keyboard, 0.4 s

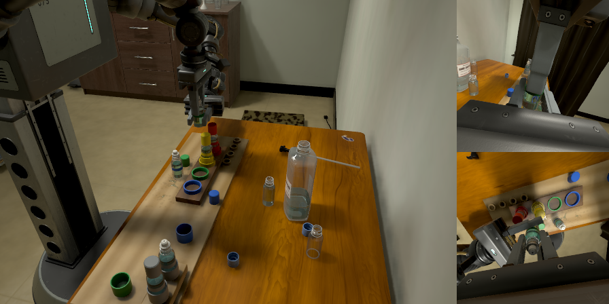R -89 402 830, -1 100 0, -30 0 -95, 29. L -91 431 812, -14 0 -99, -99 0 14, 29. Base. Camera 590, -1 55 84, 100 2 0

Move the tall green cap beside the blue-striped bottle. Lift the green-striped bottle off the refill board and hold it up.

R> f1 z12 L> x10
